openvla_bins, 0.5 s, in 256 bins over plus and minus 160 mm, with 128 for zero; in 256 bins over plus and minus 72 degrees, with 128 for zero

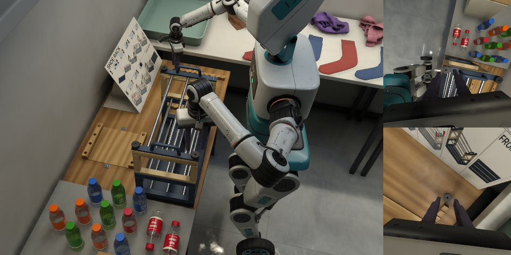R -87 -334 2169, -4 66 75, -27 -73 63, 42. L 12 61 1367, -5 66 75, -99 9 -14, 38. Base. Camera 2174, 4 -66 -75

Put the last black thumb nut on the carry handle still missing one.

128 128 128 128 128 128 85 129 133 134 128 128 128 75 128 128 128
